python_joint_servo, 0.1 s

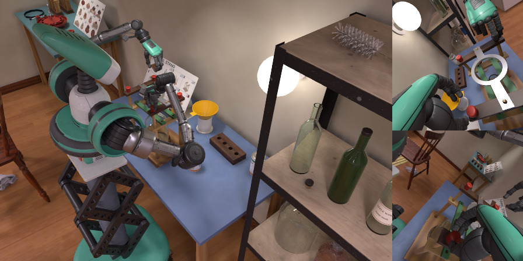R joints 54 28 -45 129 80 -91 -8, 297 21 1098, 1 0 -100, -2 100 0, 17, tips 15 32 124, 24 63 125, 6 64 125, -10 43 56, -22 42 50. L joints 82 70 -62 103 114 -81 -40, 442 243 1146, 0 1 -100, -27 96 1, 36, tips 15 -21 124, 24 -72 125, 7 -73 125, -10 -40 66, -21 -40 59. Torso joints 325. Base. Camera -300 -1093 2045, 46 60 -66, 80 -60 1
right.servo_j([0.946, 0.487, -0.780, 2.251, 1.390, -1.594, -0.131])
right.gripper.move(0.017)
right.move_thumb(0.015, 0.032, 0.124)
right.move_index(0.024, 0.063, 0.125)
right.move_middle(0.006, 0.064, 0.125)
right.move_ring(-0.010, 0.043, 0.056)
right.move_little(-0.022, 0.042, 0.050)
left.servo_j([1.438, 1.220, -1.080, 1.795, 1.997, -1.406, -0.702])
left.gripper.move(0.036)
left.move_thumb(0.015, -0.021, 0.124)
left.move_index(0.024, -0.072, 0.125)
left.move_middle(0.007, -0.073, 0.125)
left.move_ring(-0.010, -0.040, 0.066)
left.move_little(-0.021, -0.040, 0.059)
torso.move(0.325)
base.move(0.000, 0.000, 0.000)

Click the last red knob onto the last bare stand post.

right.servo_j([0.946, 0.489, -0.779, 2.250, 1.392, -1.596, -0.132])
right.gripper.move(0.003)
right.move_thumb(0.015, 0.036, 0.123)
right.move_index(0.024, 0.061, 0.124)
right.move_middle(0.006, 0.062, 0.124)
left.move_thumb(0.015, -0.020, 0.124)
